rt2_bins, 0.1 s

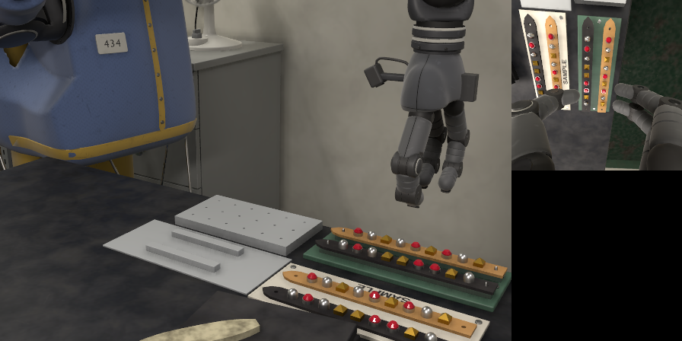R 944 -120 112, 0 0 -100, -19 98 0, 55, tips 0 -39 164, 15 38 166, -15 38 166. Base. Camera 1312 -801 396, -66 68 -32, 72 70 0

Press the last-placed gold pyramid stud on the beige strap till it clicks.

1 128 128 128 128 128 128 164 128 128 128 128 128 128 128 128 128 128 128 128
